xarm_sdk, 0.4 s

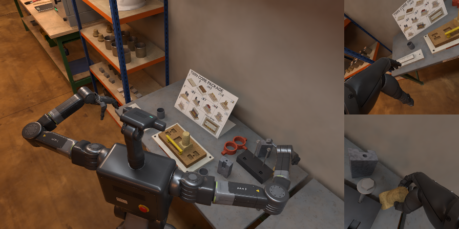R 479 -625 966, 0 0 -100, 83 -55 0, 41, tips 15 17 124, 24 73 126, 6 73 125, -10 40 65, -21 39 59. L 396 388 1098, 1 0 -100, -95 31 -1, 96, tips 15 12 123, 21 -106 124, 4 -106 125, -13 -107 122, -28 -104 102. Base. Camera -564 -357 2185, 68 25 -69, 34 -94 0
right.set_servo_cartesian([478.8, -625.1, 966.2, 180.0, 0.1, 56.5])
right.set_gripper_position(363)
right.move_thumb(15.1, 17.1, 124.3)
right.move_index(24.0, 73.0, 125.5)
right.move_middle(6.5, 73.1, 125.3)
right.move_ring(-9.7, 40.5, 64.6)
right.move_little(-21.5, 39.0, 58.7)
left.set_servo_cartesian([396.1, 387.9, 1098.2, -179.7, 0.1, -107.9])
left.set_gripper_position(850)
left.move_thumb(15.1, 12.0, 123.1)
left.move_index(21.1, -105.7, 124.2)
left.move_middle(4.0, -106.2, 125.3)
left.move_ring(-12.5, -106.9, 121.5)
left.move_little(-28.1, -104.4, 102.2)
base.move(0.0, 0.0, 0.0)

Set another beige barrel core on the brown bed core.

right.set_servo_cartesian([478.3, -624.6, 976.1, 180.0, 0.1, 56.6])
right.set_gripper_position(223)
right.move_thumb(17.0, 39.7, 119.9)
right.move_index(22.9, 62.4, 123.0)
right.move_middle(5.6, 60.1, 121.4)
right.move_ring(-9.7, 40.4, 60.5)
right.move_little(-20.6, 39.6, 54.8)
left.set_servo_cartesian([396.0, 387.9, 1098.3, -179.7, 0.1, -107.9])
base.move(0.0, -0.1, 0.0)
